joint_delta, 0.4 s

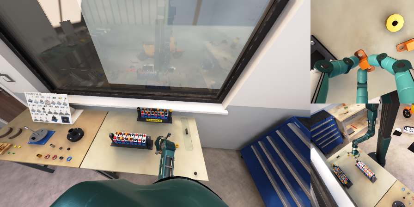R joints -25 -4 103 23 -64 149, 366 183 903, -3 5 -100, -59 -80 -2, 17, tips 0 -15 152, 17 10 152, -14 8 153. Torso joints 835. Base. Head 34 46. Camera 96 45 1731, 58 39 -72, 56 -83 0

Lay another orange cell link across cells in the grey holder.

R443684422578273305485t500507497i489493495m511494494 B500500500
